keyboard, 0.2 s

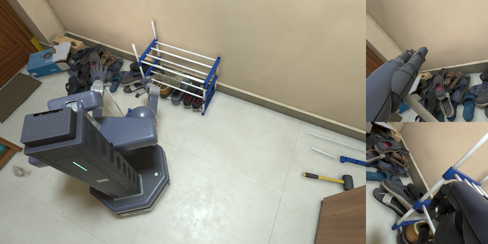R -340 1233 962, -16 94 30, -44 -34 83, 19, tips 17 23 107, 17 71 108, 6 43 74, -10 40 66, -21 39 59. L -581 1087 926, -13 88 46, 26 48 -84, 29, tips 56 -104 74, 27 -143 97, 4 -153 102, -18 -145 97, -40 -123 85. Base. Camera 1586, -5 88 48, 100 5 0

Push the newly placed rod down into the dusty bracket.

L> a3 r3 w3 x1
